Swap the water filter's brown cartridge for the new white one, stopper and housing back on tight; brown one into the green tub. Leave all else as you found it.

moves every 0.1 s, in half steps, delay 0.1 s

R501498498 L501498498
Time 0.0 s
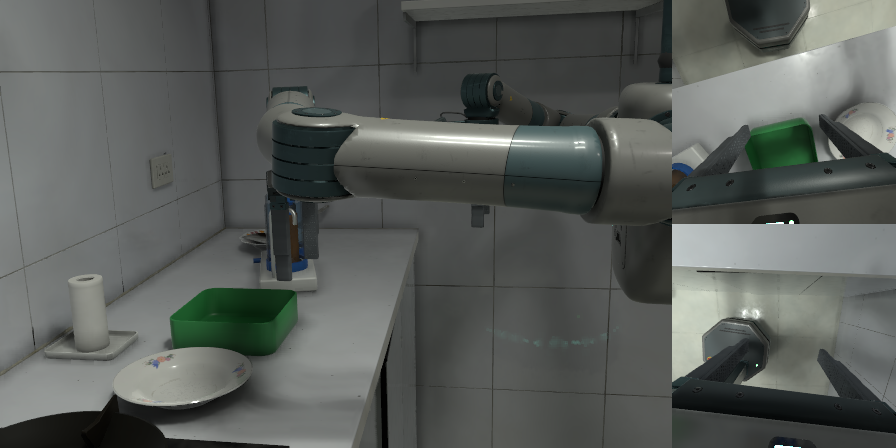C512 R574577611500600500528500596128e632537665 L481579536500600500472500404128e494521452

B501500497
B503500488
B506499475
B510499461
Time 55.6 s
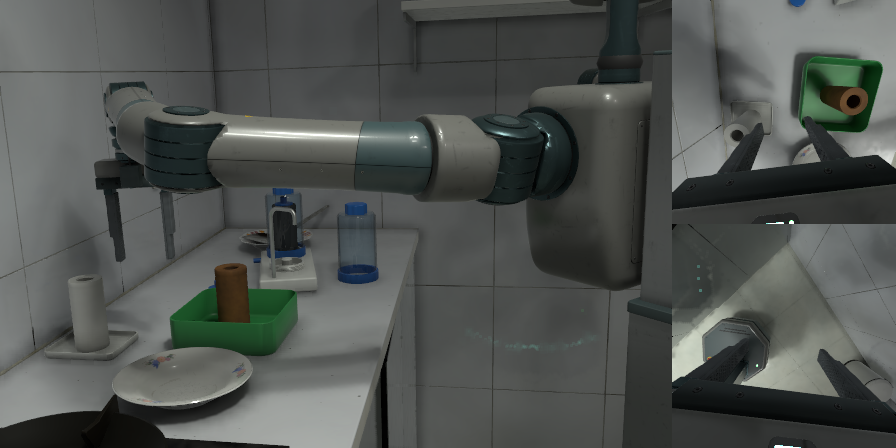C512 R643577640500600500583500555128e723537643 L411575545501600500600499505076e452520472

L383494480500458502500
L402498483499464504500
L425502486499472504500
L453502490
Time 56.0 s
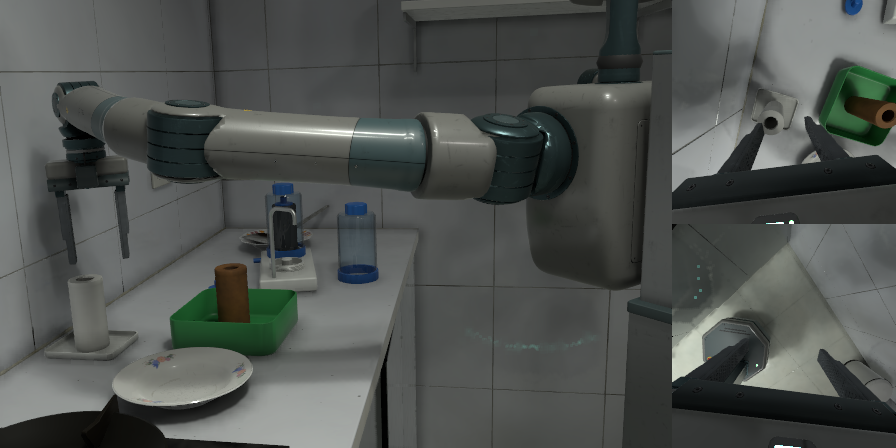C512 R643577640500600500583500555128e723537643 L391574542502600501595498530076e450518483

hold
hold
hold
hold
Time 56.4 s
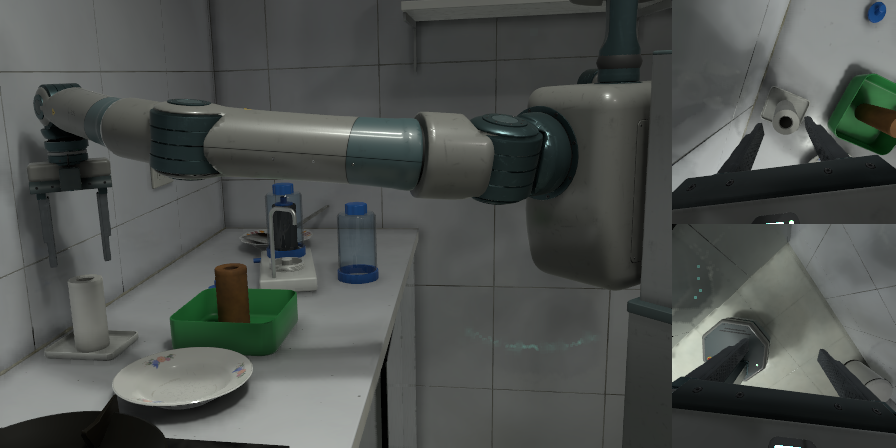C512 R643577640500600500583500555128e723537643 L386574541500600500594500535076e450518485

hold
hold
L507512496
L513528495
L513550493
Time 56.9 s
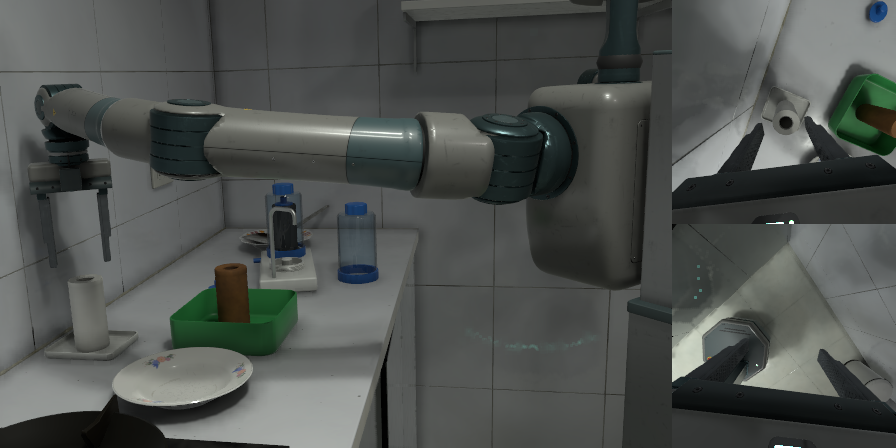C512 R643577640500600500583500555128e723537643 L387576541500600500594500535076e450519484

L511564495
L507574496
L504572499
L502562500
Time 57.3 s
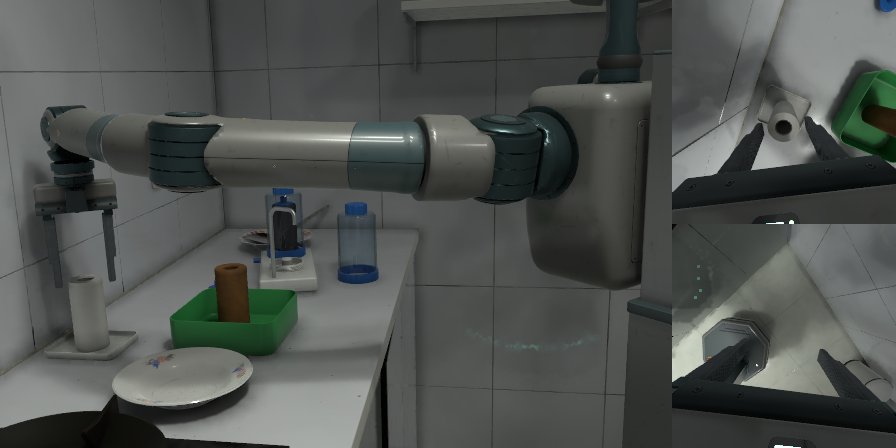C512 R643577640500600500583500555128e723537643 L388586540500600500594500535076e450523482

L502546498
L502526500
hold
hold
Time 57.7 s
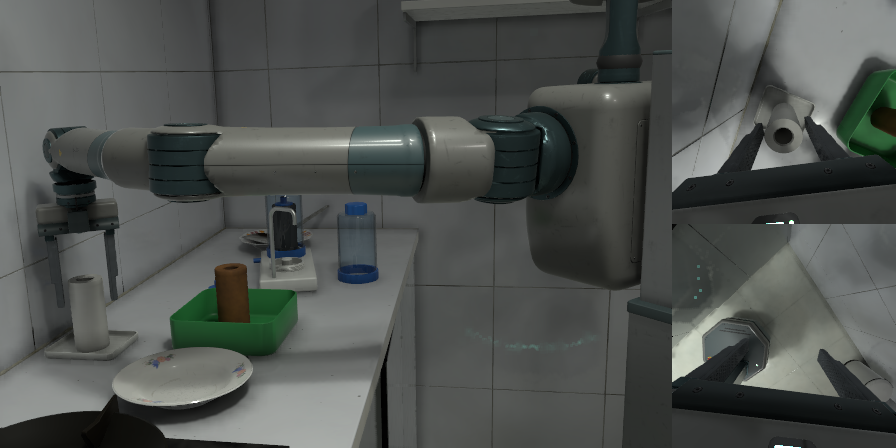C512 R643577640500600500583500555128e723537643 L388592540500600500594500535076e450525482

L502500500500500500460
L502498498500500500460
L502498498500500500460
L502498498500500500490
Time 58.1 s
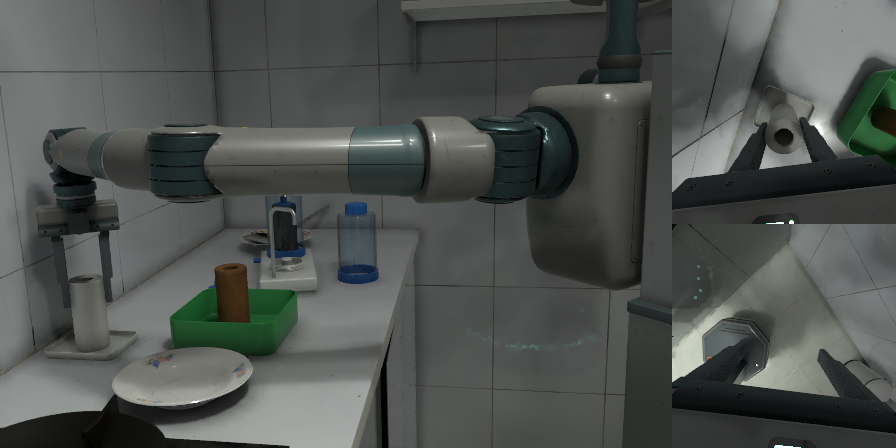C512 R643577640500600500583500555128e723537643 L388593540500600500594500535057e450525482

L502498498500500500490
L502498500500500500490
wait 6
L504498499
hold
hold
hold
L505480503500504500500e500486508
L509462510500508500500
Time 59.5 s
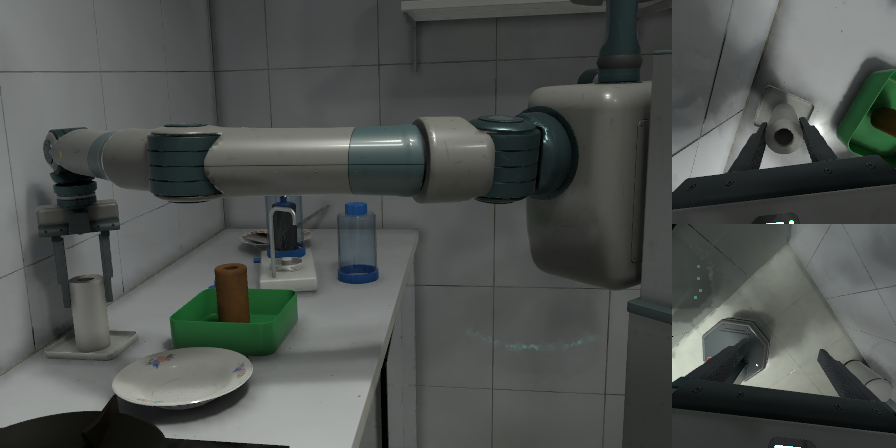C512 R643577640500600500583500555128e723537643 L388593540500600500594500535057e450525482

L525446537500516500500
L544444566500522500500
L562454595500526500500
L572466611500528500500
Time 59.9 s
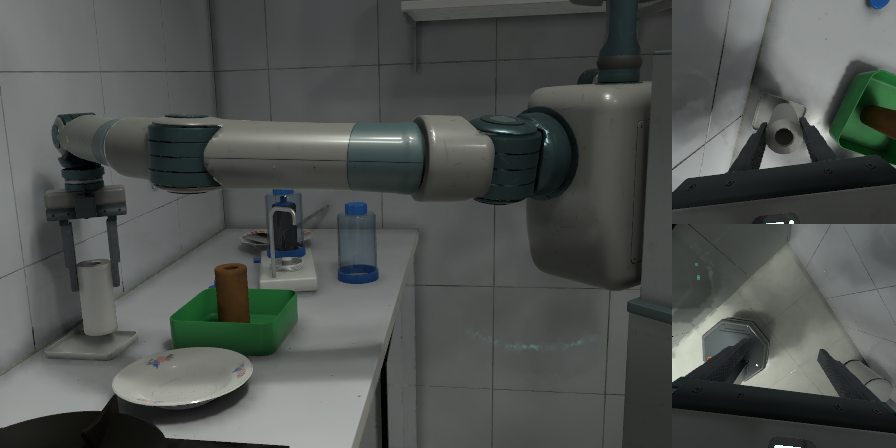C512 R643577640500600500583500555128e723537643 L393585548500600500597500525057e450522485

L578476620500528500500e499484566
L581480623500530500500
L581482623500530500500
L583482623502528500500
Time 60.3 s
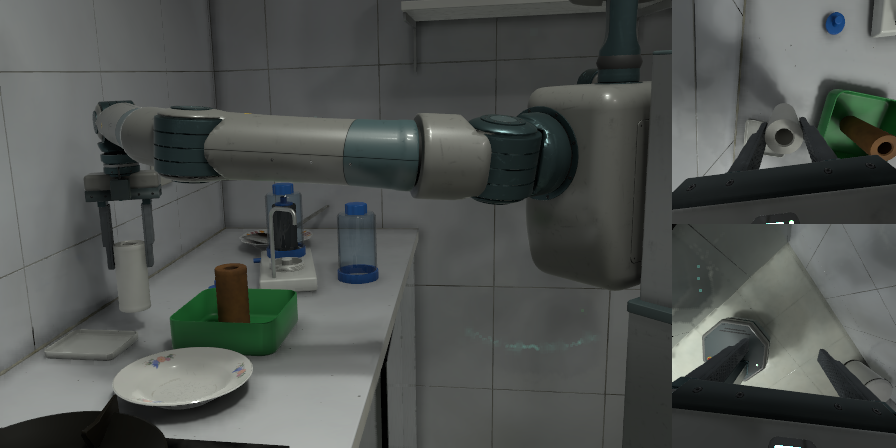C512 R643577640500600500583500555128e723537643 L403582565500600500599500512057e450520492

L583482623502528500500
L581482623502526500500e511484592
L581482623500526500500
L579482624500526500500
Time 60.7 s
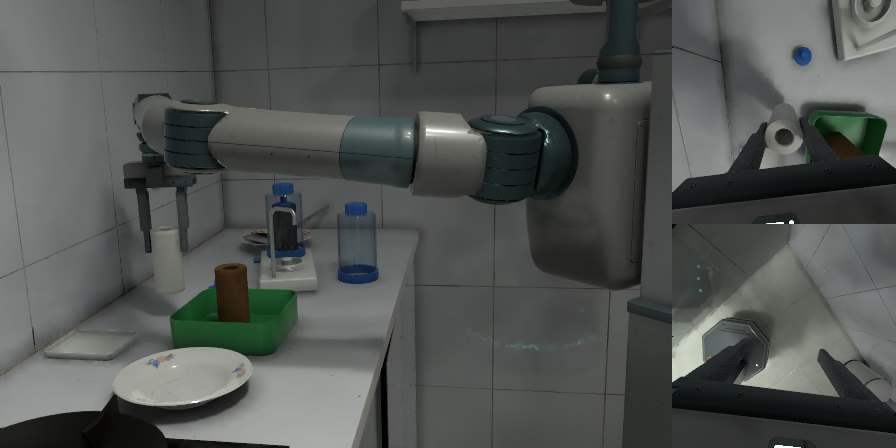C512 R643577640500600500583500555128e723537643 L417580586500600500600500496057e451518508

L581482623500526500500
L581482623502526500500
L581482621502528500500
L585482620502528500500e538488612
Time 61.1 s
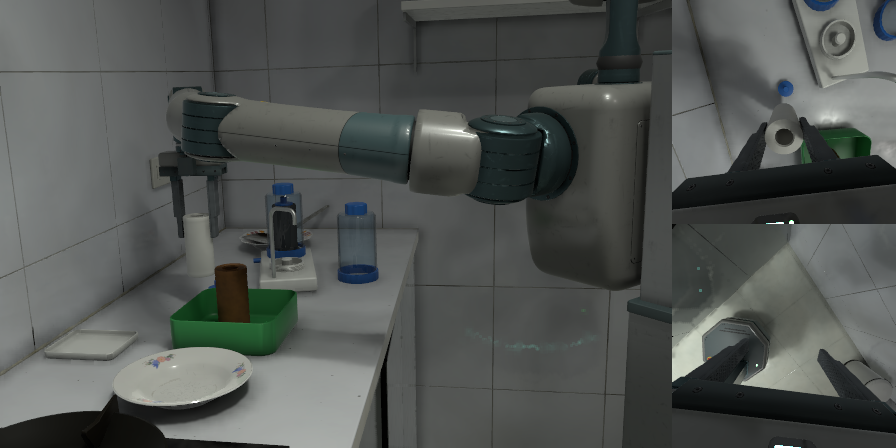C512 R643577640500600500583500555128e723537643 L427578603500600500599500484057e453516520

L591482613500528500500
L600482605500528500500
L613480589500528500500
L622482575502528500500
